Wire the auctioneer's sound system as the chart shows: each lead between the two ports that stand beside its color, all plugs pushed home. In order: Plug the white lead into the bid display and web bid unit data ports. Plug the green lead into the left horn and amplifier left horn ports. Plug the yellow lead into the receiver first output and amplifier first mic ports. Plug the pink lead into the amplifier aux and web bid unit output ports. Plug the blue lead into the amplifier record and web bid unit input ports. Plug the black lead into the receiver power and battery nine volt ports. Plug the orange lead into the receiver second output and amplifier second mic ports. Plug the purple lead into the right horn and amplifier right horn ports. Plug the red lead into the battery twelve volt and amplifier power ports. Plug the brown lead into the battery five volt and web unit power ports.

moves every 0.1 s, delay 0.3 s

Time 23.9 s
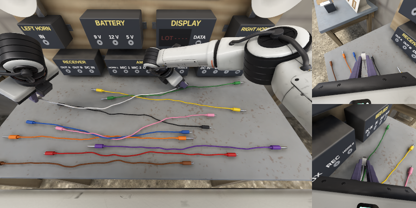C554 R535616365555577533551500414017e555536304 L395589321440577523536500593017e377513264 E500554

R511477486500488500500 L538494513500509500500e521487522
R515481487500485500500 L547492515500511500500e528485526
R516483487499484499500 L550491516500512500500e529487525
R516482487499483499500 L550492516500512499500e530490523
R516482486499483500500 L550492516500513499500
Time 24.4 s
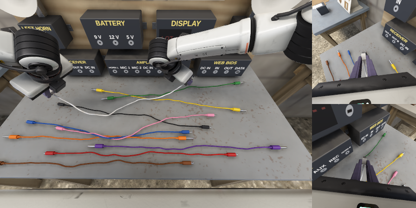C554 R537602357549577542564501423017e568524304 L408586326443577530547500589017e383510271 E500554

R517483486499483500500 L551492517500513500500
R516483488500483500500e537485479 L551492517500512500500
R516484490500483500500e537486476 L551492516500512499500
R516486495500483500500e537492474 L550491516500513499500
R516487501500483500500e536498473 L551491516501513499500
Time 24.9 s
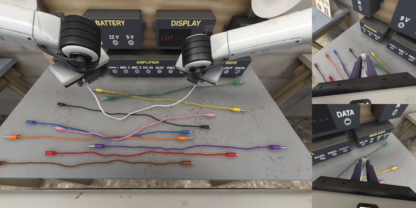C554 R546592349532577555586500449017e590513296 L436582336451577542566501575017e400504285 E500554

R515489507500483500500 L551492516501513500500
R516491511499483500500 L551492516500513500500
R516491512500483499500 L551492516500512499500
R515491512500483500500 L551491516501512499500
R515491512500483500500 L551491515501513500500
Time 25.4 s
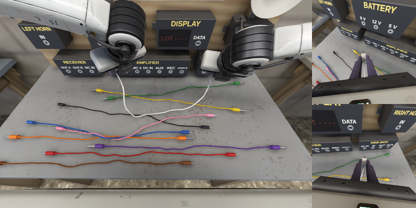C554 R555585350512577563598501480017e611510282 L465577345463577552582501557017e418502293 E500554

R516491512500483500500 L551491515500513500500
R515491511501484500500 L548492514500512499500
R513492510501485500500 L542493513501510499500
R509494507500489499500 L531495510501508499500
R506496505500494499500 L519497506500505500500
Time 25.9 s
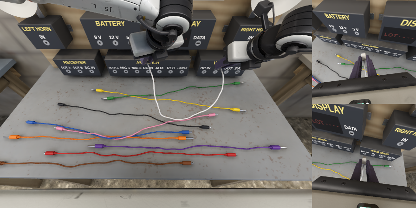C554 R563580356491577563599501512017e625514267 L493572353476577559593501537017e436503297 E500554

R502498502501497500500 L508498503
R500499500
hold
R500500500
hold
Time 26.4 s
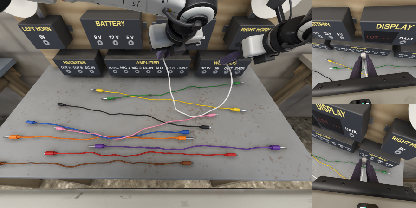C554 R567577359482576562596500527017e629517262 L505570357483577561596500527017e446504297 E500554

hold
B500500495
B500500482
L501500499 B500500465
R502500499 L502500499 B500500450
L502500500501501500500 B500500441
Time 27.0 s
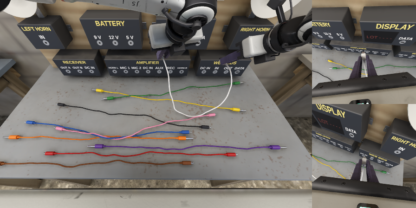C554 R567577359482576562596500527017e629517262 L505570357483577561596500527017e446504297 E500554

L501500500 B500500441
L500500500500500500500 B500500447
R500500500499500499500 B500500459
R500500500 L499500500 B500500477
R498500501
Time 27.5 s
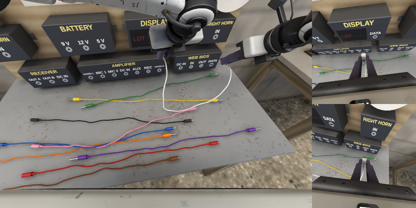C554 R567577359482576562596501527017e629517261 L506570357483577562596500527017e446504297 E500554

L497500500
R499500501
hold
L501500500
hold
